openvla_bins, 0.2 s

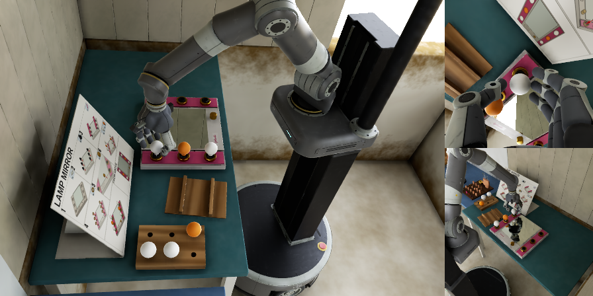R -222 -11 1325, -11 67 73, -72 -57 41, 49, tips 0 -37 176, 30 34 178, 0 35 178, -30 35 178. Base. Camera 1923, 11 -67 -73

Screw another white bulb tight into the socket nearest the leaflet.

128 128 129 138 68 64 82 128 128 128 128 128 128 128 128 128 128 128 128 128 128 128
